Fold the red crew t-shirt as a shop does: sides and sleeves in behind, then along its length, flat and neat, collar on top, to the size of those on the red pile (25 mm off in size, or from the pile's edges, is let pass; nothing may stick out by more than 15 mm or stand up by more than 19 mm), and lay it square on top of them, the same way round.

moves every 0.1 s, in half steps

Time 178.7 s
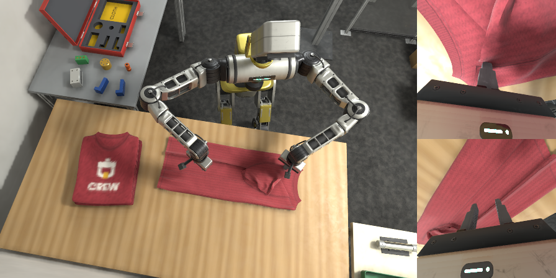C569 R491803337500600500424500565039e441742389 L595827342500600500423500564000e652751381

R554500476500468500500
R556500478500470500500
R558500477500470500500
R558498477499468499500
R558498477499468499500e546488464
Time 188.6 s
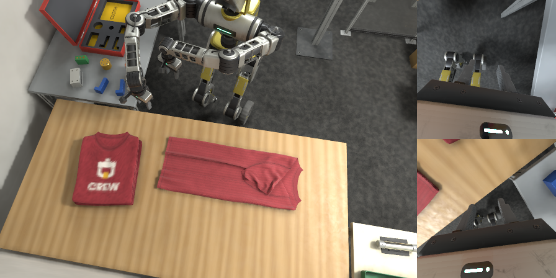C569 R419798415500600500419500558051e415741487 L452798459500600500419500559049e518735431

B500500478
R501500499 B500500487
R503500497 B501500496
B508500500
L500500497 B521500501
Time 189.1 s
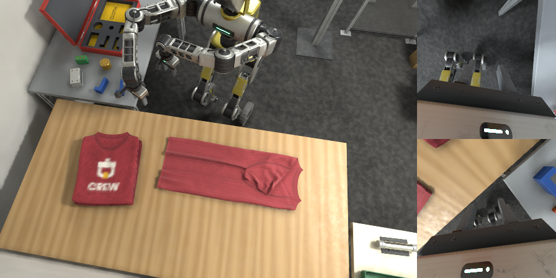C569 R415798419500600500421500562051e414741491 L449798462500600500422500562049e514735431

B534500500
B546500500
B554500500
B560500500
B563500500
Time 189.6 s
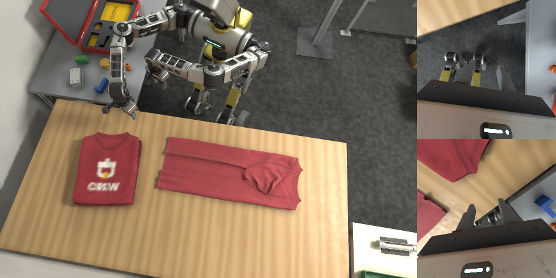C569 R402798397500600500421500562051e401741469 L436798439500600500422500562049e501735409

B564500500
B561500500
B555500500
B547500500
B537500500
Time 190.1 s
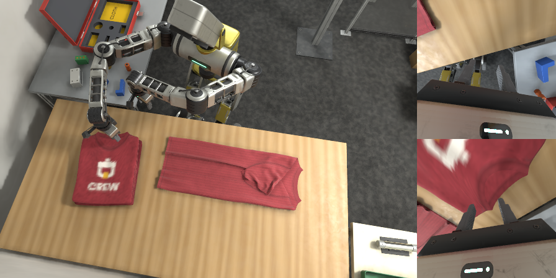C569 R386799370500600500421500562051e385741442 L420798412500600500422500562049e486735382

B525500500
B512500501
B502500505
B499500516
B499500531
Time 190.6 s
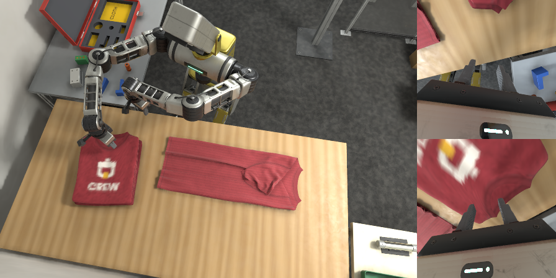C569 R385798362500600500420500560051e382741434 L418798405500600500420500560049e484735376

B500500545
R503500497 L501500499 B501500556
B501500565
L501500499 B500500571
L501500499 B500500573
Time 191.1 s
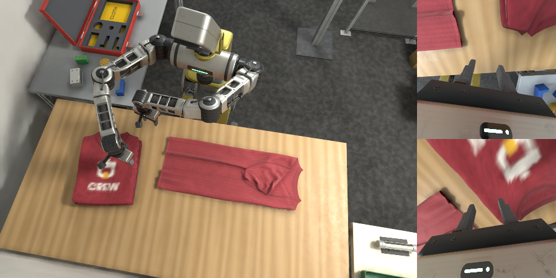C569 R409798339500600500409500542051e391741409 L432798389500600500409500542049e502735375

R501500501 B500500571
B500500567
B500500560
B500500550
B500500537
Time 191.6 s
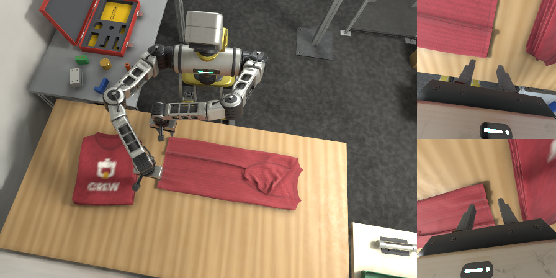C569 R440799322500600500402500519051e406741385 L451798375500600500402500519049e522735378

R497500500 L499500501 B500500523
hold
R496500502
L497500500
hold
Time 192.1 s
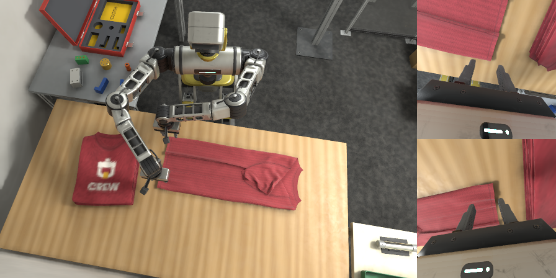C569 R445799320500600500401500515051e408741382 L453798373500600500401500515049e525735379

L500500500
hold
hold
R500502500 L500502500
R499508501 L500508500
R499516501 L499516501500500500503
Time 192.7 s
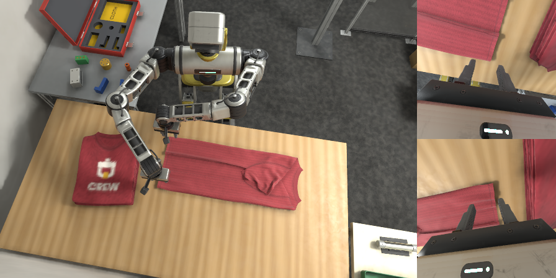C569 R445800320500600500401500515051e408741382 L453800373500600500401500515049e525735379

R497526503 L497526503
R499536504 L499536504
R499546504500502500500 L499546504
R497550506 L497550503500502500500
R496552504 L499552501
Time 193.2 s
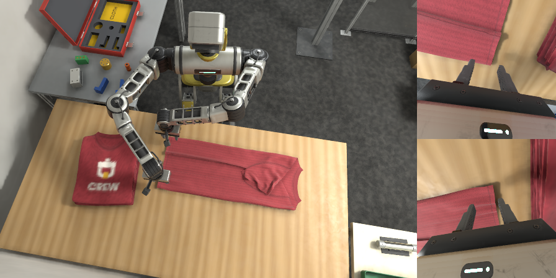C569 R444811321500600500401500516051e407745382 L453811374500600500401500516052e524740378

R497552503 L499552501
R500554500 L500552503
R501552501 L500550500
R500546500 L500546500
R500540500 L500540500
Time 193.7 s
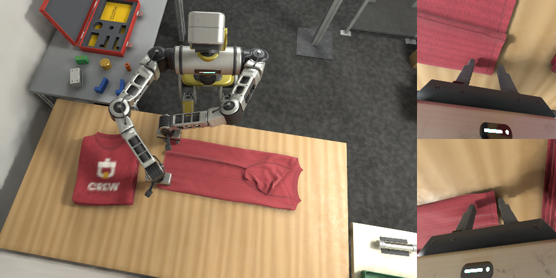C569 R444824321500600500401500516051e407752381 L453824375500600500401500516052e522748378

R500530500 L500530500
R500522500 L500522500
R500510500
L500506500
hold
hold
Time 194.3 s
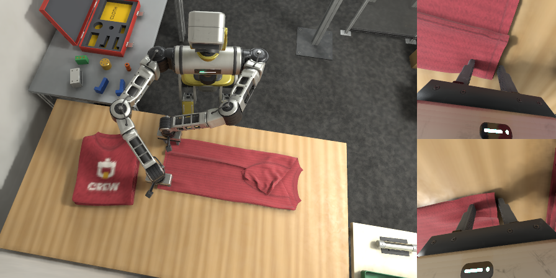C569 R444827321500600499401500516051e407754381 L453827375500600500401500516052e521750378

R499506501501502501495 L500506500500502500494
hold
R497506500501500501500 L499504501501500501500
hold
hold
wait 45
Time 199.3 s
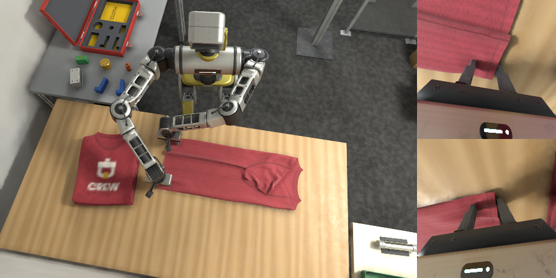C569 R444827321501600500401501516046e408754381 L453827375501600500401501516046e521750379

R499506501501500501493 L500506500501500501493
hold
hold
hold
R497506500501500501493 L497506500499500501493
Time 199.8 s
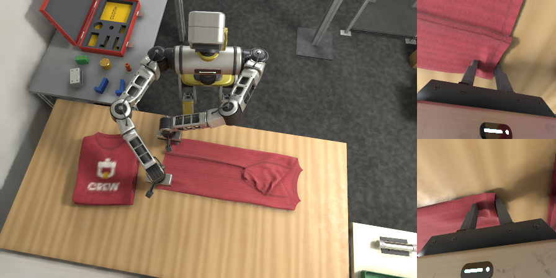C569 R444827321501600500401501516039e408754381 L453827375501600500401500516039e521750378

hold
hold
L499506501501500501500
R497506500501500501493 L499506501501500501493
hold
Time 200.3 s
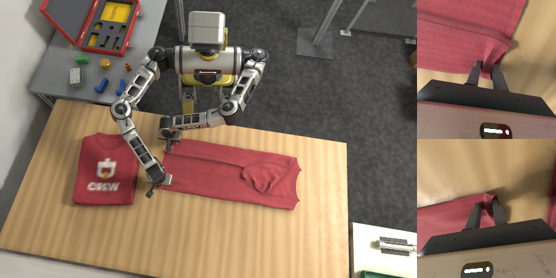C569 R444827321501600500401501516026e408754381 L453827375500600500401501516026e521750378

hold
hold
R496506502499502501493 L497506500501500501493
hold
R496506502501500501500
L499506501
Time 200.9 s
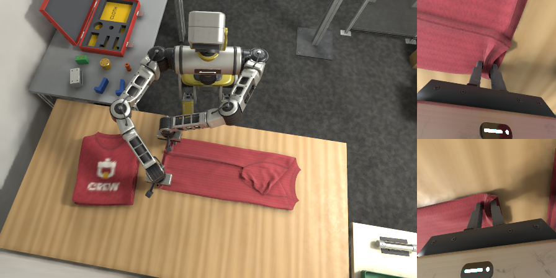C569 R444827321500600499401500516020e407754381 L453827375500600500401500516020e521750378

R499506501501500501493 L499506501500502500492
hold
hold
hold
R497506500501500501495 L499506501501500501494
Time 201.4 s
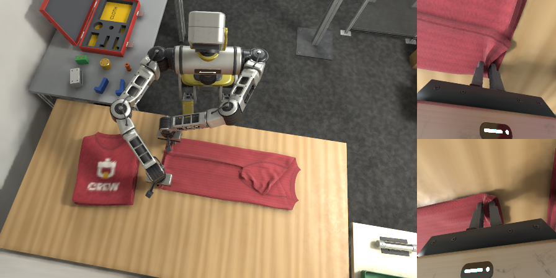C569 R444827321500600500401500516010e408754381 L453827375501600500401501517009e521750379

hold
hold
hold
R497508500500500500495
R497508500500500500495
hold
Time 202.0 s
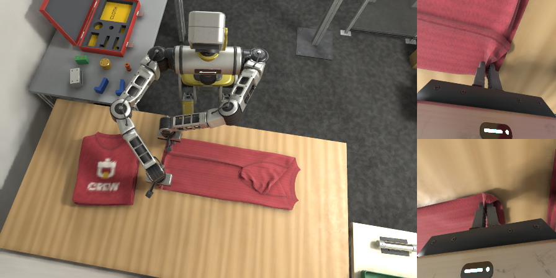C569 R444827321500600499401500516006e408754381 L453827375500600500401500517009e521750378

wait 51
R496498502 L499496501
R496488502 L499486501
R497474500 L497472500
R497460500 L497460500
R496448502500500503500 L497448500499500504500
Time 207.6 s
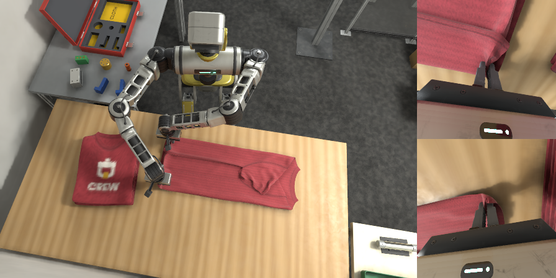C569 R444822321500600500401500516006e407751382 L453822375500600500401500517008e522747378

R493442502500500508500 L494444500499500507500
R492438500499500510500 L492440500499500510500
R490440502499500513500 L487440502499500513500
R486440501498500514500 L485440502498500514500
R486440501498500514500e509458502 L485440502498500514500
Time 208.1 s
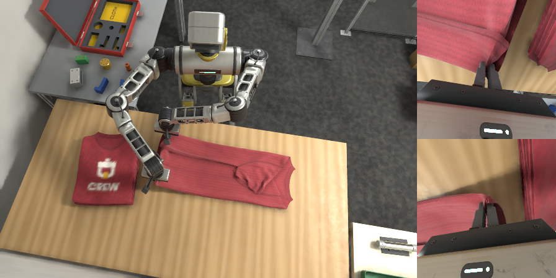C569 R441806322490600499402491516006e407743382 L450806375490599499402490517008e526739378

R483442504499500513500e506464503 L485440502499500513500
R483442504501500514500e506468505 L483442504499500513500
R480444504499500516500 L480444504499500513500
R480444504499500516500 L480446504499500516500
R478446504498500514500 L479446502499500516500
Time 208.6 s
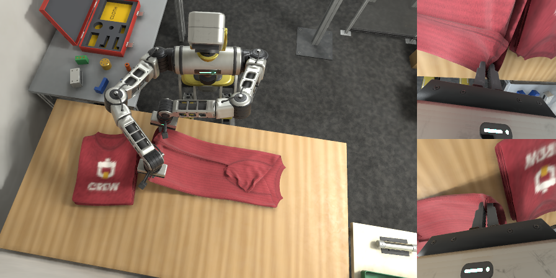C569 R436790323477597498404478517006e408734384 L445790376477597498404478517008e530733378

R476446503498500514500 L476446503498500514500
R472448504499500516500 L472446504498500514500
R472448504498500517500 L471448506499500516500
R469448504498500517500 L468450506499500516500
R463448505499500516500 L463450505498500517500
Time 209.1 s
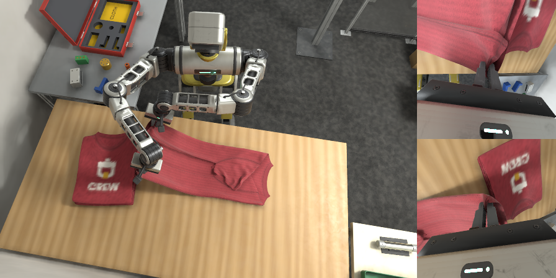C569 R429776324464593496408465517006e409727386 L438776377464593497408465517007e530728379

R461450505499500516500 L459450506498500517500
R459452506498500517500 L459450506498500514500
R456452506498500517500e495472517 L458450508498500514500
R456452506498500514500e498464520 L456454506498500517500
R459456506498500514500e498468520 L459458506499500516500
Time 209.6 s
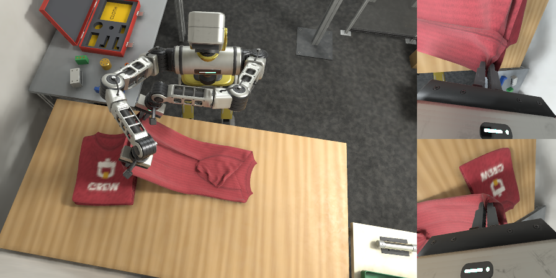C569 R418762326451587495414452517006e408719390 L427762379451587495414452518007e525725383

R465464506499500513500e496480516 L465464506499500513500
R472474504499500510500 L472474504498500509500
R479482502499500507500 L479482502499500507500
R489490501 L489490501
hold
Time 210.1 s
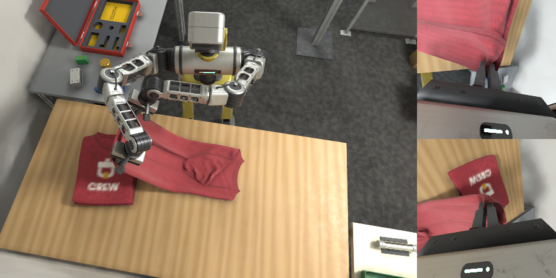C569 R411756327444583495418446518006e407716393 L420756380444583495418446518007e521724385

hold
hold
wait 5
R508498500500500497500 L508498500500500497500
R518496498501500496500 L518496498500500494500
R531494496502502491500 L531492496502500491500
